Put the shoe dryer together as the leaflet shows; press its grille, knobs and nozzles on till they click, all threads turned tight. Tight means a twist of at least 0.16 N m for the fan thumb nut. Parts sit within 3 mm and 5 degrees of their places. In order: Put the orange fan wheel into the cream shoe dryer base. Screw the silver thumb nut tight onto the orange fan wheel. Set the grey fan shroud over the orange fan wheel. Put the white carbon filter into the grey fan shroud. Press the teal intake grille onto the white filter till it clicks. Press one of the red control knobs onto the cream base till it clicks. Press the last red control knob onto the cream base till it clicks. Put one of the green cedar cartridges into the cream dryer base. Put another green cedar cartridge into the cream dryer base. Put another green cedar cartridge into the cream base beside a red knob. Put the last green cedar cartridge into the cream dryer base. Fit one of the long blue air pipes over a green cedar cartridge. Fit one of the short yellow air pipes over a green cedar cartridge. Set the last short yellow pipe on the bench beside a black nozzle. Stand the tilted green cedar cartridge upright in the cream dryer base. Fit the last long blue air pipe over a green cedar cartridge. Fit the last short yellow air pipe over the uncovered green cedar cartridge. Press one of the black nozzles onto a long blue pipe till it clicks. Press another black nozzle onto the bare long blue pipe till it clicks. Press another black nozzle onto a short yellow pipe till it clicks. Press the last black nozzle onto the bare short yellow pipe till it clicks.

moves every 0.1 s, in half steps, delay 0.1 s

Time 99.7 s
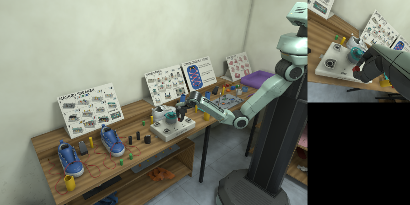C528 R542698563498600505465494594009t521537649i521576650m508554576r486552567e634683534

B464500500
B469500500
B473500500
B478500500
B484500500
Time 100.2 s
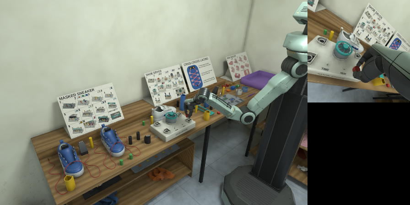C528 R558698575498600505465494594009t521537649i521576650m508554576r486552567e649683546

B489500499
hold
hold
hold
hold
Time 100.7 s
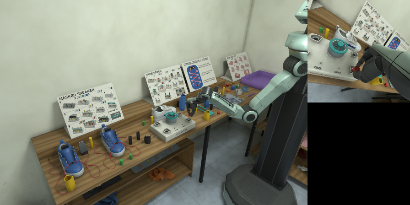C528 R562698579498600505466494594009t521537649i521576650m508554576r486552567e653683549

hold
R497500500500502500500
R476506495500508500500
R454514491498514499500
R445528490500520497500
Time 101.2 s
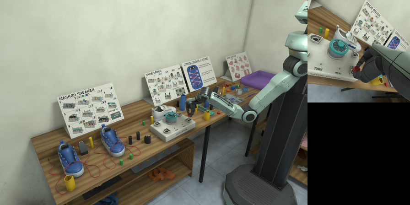C528 R559698578498600506468494595009t521537649i521576650m508554576r486552567e651682549

R447540491498522499500
R463544493500520500500
R484542495500516500500
R496534499499510502500
R497522500
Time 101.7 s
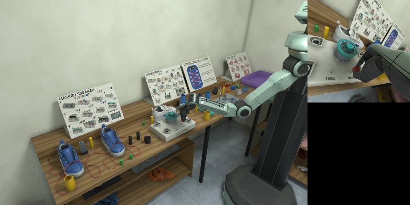C528 R548709576502600505486495599009t521537649i521576650m508554576r486552567e640672547

R500512500
hold
hold
R500500500
hold
hold
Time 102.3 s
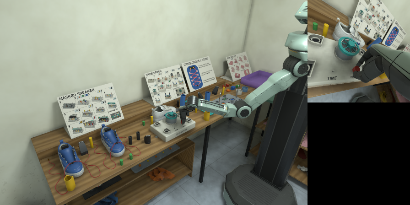C528 R548712576501600504488496599009t521537649i521576650m508554576r486552567e640673547

R502504501500504500500
R502510501501506498500
R502514501
R500516500
R500516500
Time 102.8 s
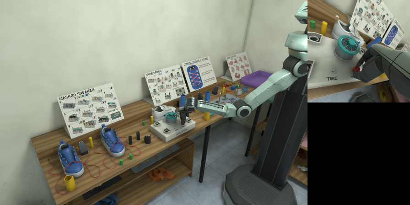C528 R548715576502600505490495599009t521537649i521576650m508554576r486552567e639672547

R500512500
hold
hold
Rt502512497i501488497
R500500500t500504499i500496499
Rt500499500i500501500
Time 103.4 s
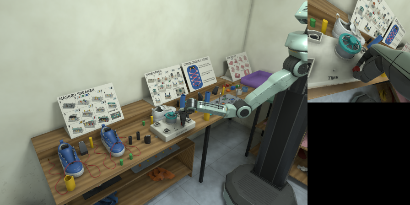C528 R548717576502600505490495599009t521537649i521577650m508554576r486552567e640672547

hold
Rt500499500
R500498500t500499500i500501500
R500486500t500497500i500503500
R501474498t500493500i499506500m500499504r500499503
R502476491m500499507r500499506
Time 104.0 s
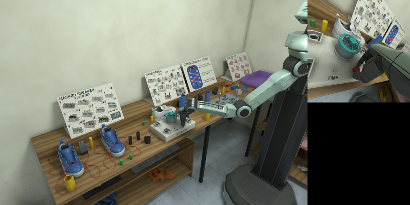C528 R548716576502600505490495599013t520534649i521579650m508554576r486552567e639672547

R501484481t499496500i499502500m500500507r500499506
R501492471m499500507r500499507
R502500467m500500503r501499506
R501506478m500500503r501498505
R500510493m500500503
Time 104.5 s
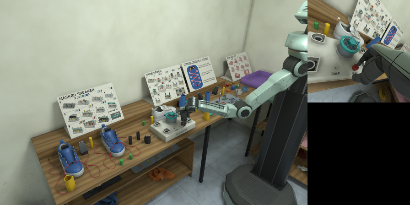C528 R548712570501600505490495599021t520528649i520584650m508553586r486550577e639672544

R500516500
R500520500r500500501
R501524498m500500502
R501530498
R503530500497500498500
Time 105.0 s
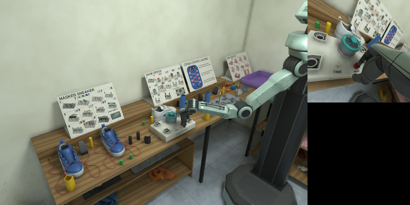C528 R548714570500600506491494599021t520528649i520583650m508553589r487548580e639672544

Ri500501501
R501528498
Ri500502501
hold
hold
R501516498t500496500i499507501
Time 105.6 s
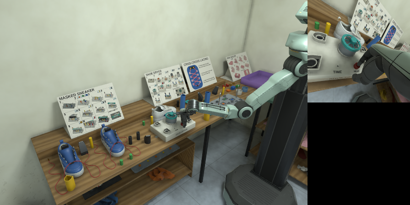C528 R548714570500600507491493599021t520528649i520583649m508553590r487548580e640672544

R501502498t500495500i499509501
R502492501i499510501
R502480504i499509501
R510458510i500501500
R526446519i500497499
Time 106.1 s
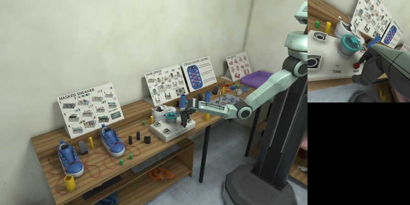C528 R548712570501600505490495599030t519524649i519593651m508553590r487548580e639672544

R549458538500498500500i500496499
R572476558
R585490567i500499500
R585498567500498500500
R585502567
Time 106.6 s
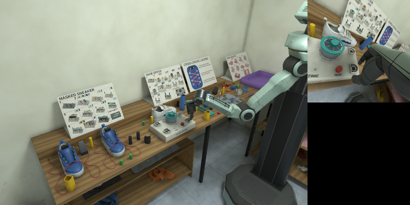C528 R563702582501600504489496599029t519523649i519590650m508553590r487548580e650681550

R586502566501498498500
R584502564
R585502567501498498500
R585502567
R585504567503498500500
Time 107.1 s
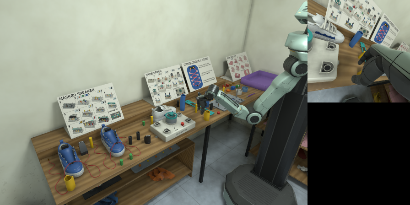C528 R587703600500600504487496599029t519523649i519590650m508553590r487548580e668692557

R583508566
R584510564
R584512564501498498500
R583512566
R583512566
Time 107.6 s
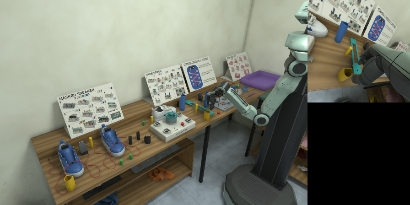C528 R608704616500600505485495599029t519523649i519590650m508553590r487548580e686698560

R581514565502498501500
R581522562
R575530557
R550540540503498500500
R526548519
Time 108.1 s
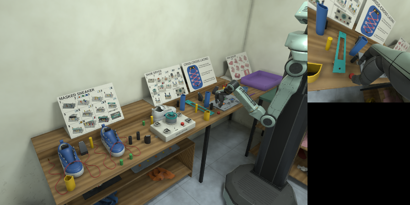C528 R633710636499600505483495598029t519523649i519590650m508553590r487548580e700700559

R510540507
R502524501
R498512499
R498506499
hold
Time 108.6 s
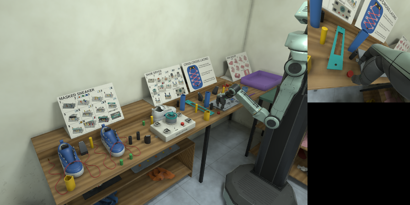C528 R636719639499600506482494598029t519523649i519590650m508553590r487548580e705701556

hold
hold
R500524497500490500500t500504500i500497500
R498546496500478500500t500505500i500495500
R498548496500474500500t500505500
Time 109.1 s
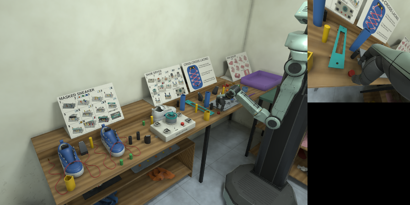C528 R636723638499600506477494597027t520525649i519588650m508553590r487548580e706701555

R500538497500476503500t500505500i501495500
R501526498500486503500t500504500i501495500
R500514500500494500500t500504500i501495500
R500506500t500505500i500495500
Rt500505500i500495500
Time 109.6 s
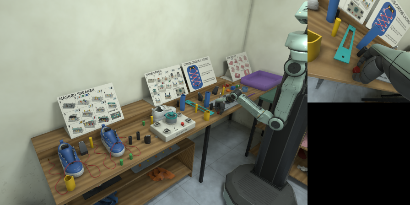C528 R636730638498600505463494593016t520531649i521581650m508553590r487548580e710701551

Rt500505500i500495500
Rt500505500i501495500
Rt500503499i500497499
Rt500508497i501491497m500500497r500500497
Rt501514495i502486495m500499496r500500496
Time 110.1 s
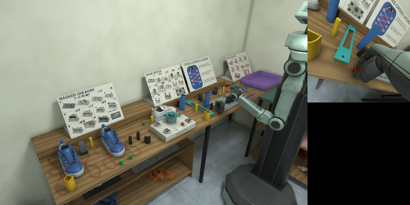C528 R636730638498600505463494593011t520535649i521577650m508553590r487548580e710701551

Rt501516495i502485495
Ri502486496m500500496r500500496
Rt502516496m500500496
R500494500500498500500m500500496r500500497
R497468498500494500500m500500496r500501497
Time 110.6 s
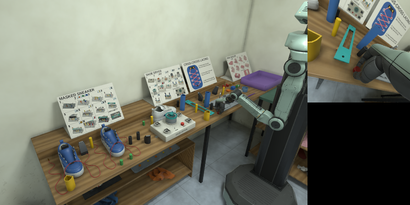C528 R636730638498600505463494593009t519536648i521576650m508553583r487549574e710701551

R489440492500488500500
R470424480500480500500m500500496r500501497
R452420467500476500500
R439426458500472500500m500500497r500501497
R431434452498470499500
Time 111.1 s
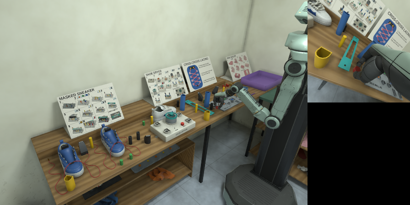C528 R628713632497600506448493585008t520537648i521576650m508553578r487550570e705701555

R425444447498472499500m500501498r499501498
R420454444497472500500
R417470441497472500500
R415484440499472502500
R412492438499470502500
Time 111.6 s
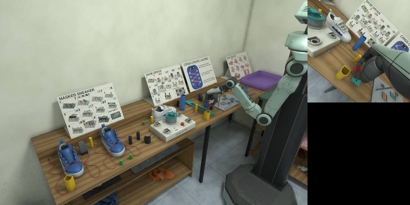C528 R606700617496600504427494568009t520537648i521576650m508554576r486551567e692699562

R412496438499470502500
R412500438499472502500
R412502438499472502500
R412502438499472502500
R411502439499472502500
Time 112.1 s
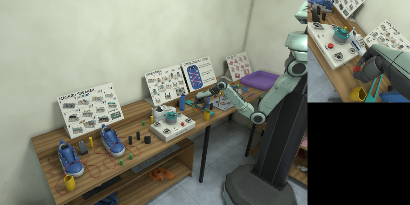C528 R582700600495600503411494546009t520537648i521576650m508554576r486551567e679696563

R412504438499470502500
R413504439499472502500
R413506439499472502500
R412506438499472502500
R412506438499472504500
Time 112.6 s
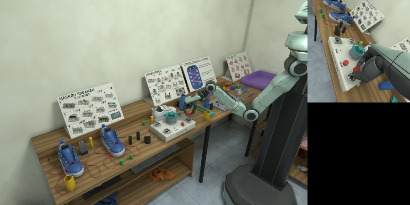C528 R558701583496600502402496520009t520537648i521576650m508554576r486551567e664689562

R411506439499472504500
R412512440499472502500
R418520442499472502500
R442534457498476503500
R468542476499484504500
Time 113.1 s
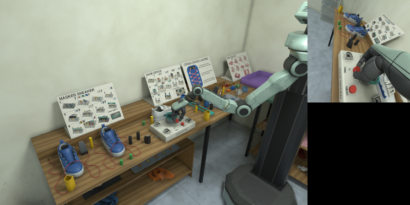C528 R536704568496600500400496496009t520537648i521576650m508554576r486551567e648679561

R487536491499492504500
R497522498
R500514503
hold
R500502500
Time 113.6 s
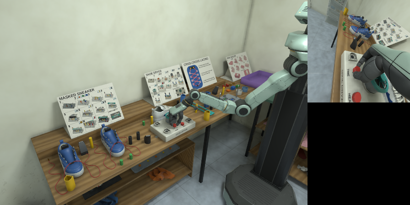C528 R531712565494600499401494488009t520537648i521576650m508554576r486551567e646678560

hold
hold
R501506498501502498500
R504512498
R503516500501502498500
R500516500
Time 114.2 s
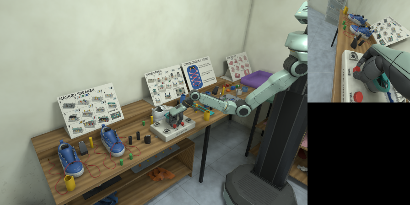C528 R532714564495600500401495489009t520537648i521576650m508554576r486551567e647678560

R500514500
R500512500
hold
R500502500
hold
hold
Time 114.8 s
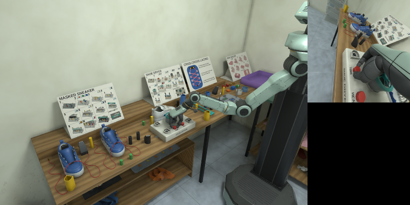C528 R532717564495600500401495489009t520537648i521576650m508554576r486551567e647679560

R500500500t502511497i501489497r500501500
Rt501504499i501496499r500501500
Rt500499500i500501500r500499500
Rr500499500
Rt500499500i500501500
R500498500
R500486500t500497500i500503500
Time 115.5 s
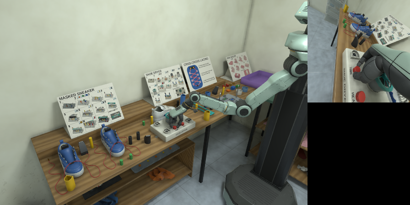C528 R532717564495600500401495489012t520535648i521578650m508554576r486551567e647679560

R502474501t500493500i499506500m500499504r500499503
R510476503t500494500m500498508r500499506
R520486503i499503500m500499510r501498509
R530494502t500499500r501498508
R532498504m500500503r500499506
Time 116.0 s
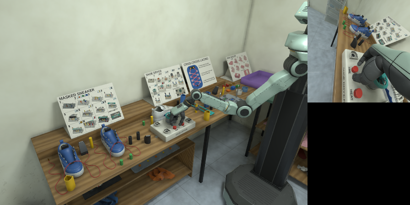C528 R535712565495600500401495489020t519529648i520584650m509552585r486549575e649679560

R520506503m499500503r500500503
R504510501
R500516500m500500503r500500501
R500520500m500501502
R501524498
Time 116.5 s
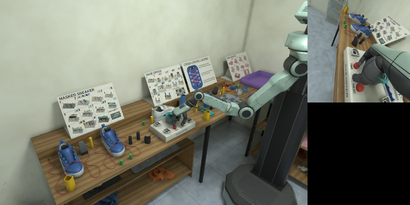C528 R538714565494600500401494489020t519528648i520584650m508551589r487548579e652682560

R503530500
R503530500
hold
hold
R503516500t500498500i499504501
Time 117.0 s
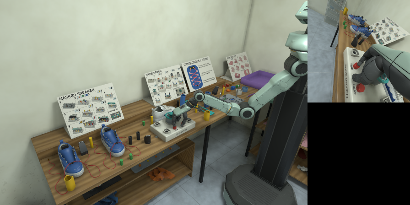C528 R538714565492600500401492489020t519528648i520583649m508552589r486548580e653683560

R503502500
R500492500i499504501
R500478500
R504454505i500501500
R511438518i500499500
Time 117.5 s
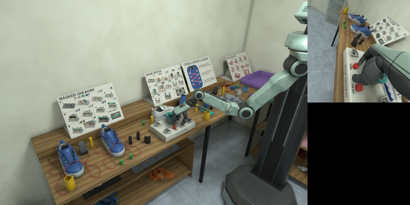C528 R539711566495600500401495489025t519526648i519588650m508552590r486548580e652682560

R527440545498498499500
R542450568498496499500
R550462581
R553470586501496498500
R555472587
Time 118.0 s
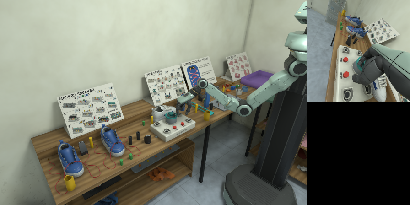C528 R548697581494600500401494487024t519526648i519587650m508552590r486548580e653682567

R556474586500498497500
R555474587500498497500
R555472587500496497500
R555474587
R555476587500498497500
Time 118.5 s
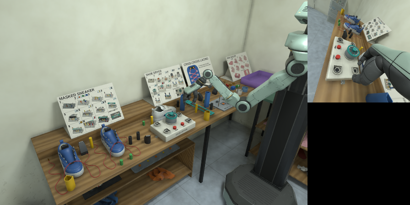C528 R564689605495600500401495484024t519526648i519587650m508552590r486548580e657681579

R555478587
R554482589501496498500
R554488589
R555492587498498499500
R555498587498498499500
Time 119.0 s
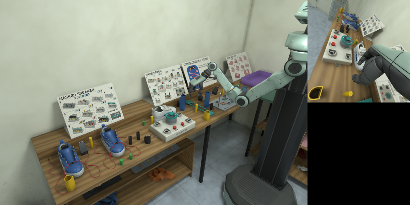C528 R579684630496600500402496482024t519526648i519587650m508552590r486548580e662678592

R556500589501498498500
R556500589501498498500
R555500587501498498500
R555500587501498498500
R556500589
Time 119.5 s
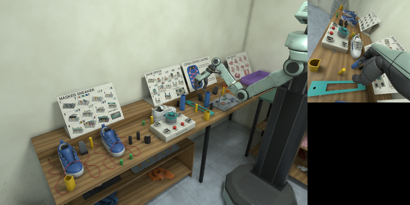C528 R595684655496600499402496480024t519526648i519587650m508552590r486548580e668673606

R556498589501498498500
R555500587500496500500
R553506586
R553518583501498498500
R543544569
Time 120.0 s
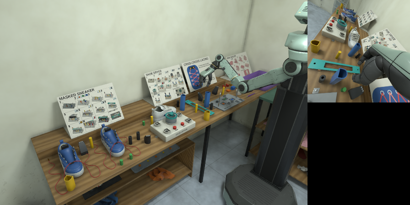C528 R608685677497600499403496477024t519526648i519587650m508552590r486548580e675664620

R532570551503498500500
R517592527503496500500
R506598509
R500584497
R500564497
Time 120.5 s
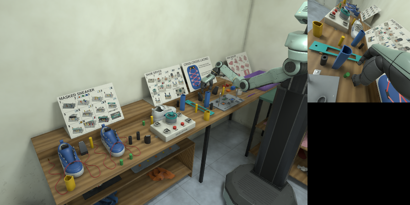C528 R616707689497600499403497474024t519526648i519587650m508552590r486548580e679661625

R500542497
R498522499
R498510499
R500504500500498500500
hold
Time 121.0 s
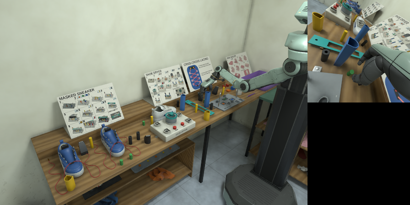C528 R616716689498600499403497474024t519526648i519587650m508552590r486548580e680663623

hold
hold
R500524497t500503500i501494499
R499548494t500504500i501493499
R498550496t500504500i501494500
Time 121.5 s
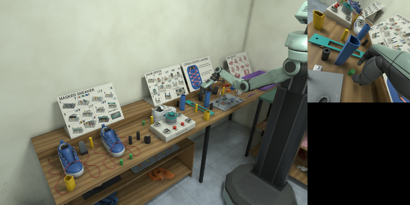C528 R616719688498600499404497474021t519528648i520584650m508552590r486548580e680663623

R498536499t500504500i500496500
R501522498t500503500i500496500
R501512498t500503500i500495500
R500506500t500504500i500496500
Rt500504500i501496500
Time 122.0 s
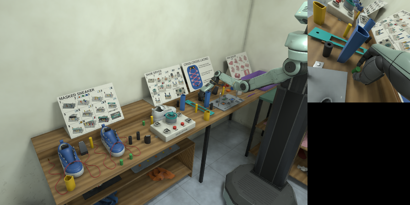C528 R616727688498600499404497474013t520533649i521577650m508552590r486548580e680663623

Rt500504500i501495500
Rt500504500
Rt500504500i500498500
Rt500502499i500497499m500500499
Rt501506498i501493498m500500497r500501497
Rt500508498i501491497m500500496r500500496
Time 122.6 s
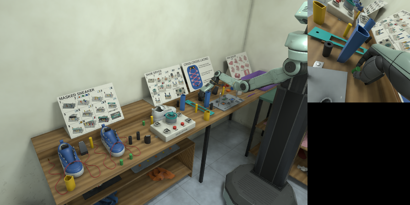C528 R616727688498600499404497474007t520537649i521573650m508553589r486548580e679663623

Rm500500496
Rt500509498m500500496r500500497
R501494498500502500500t501509498m500500496r500500497
R502464497500508500500m500500496r500500497
R502432497500512500500i501492498m500500496r500501497
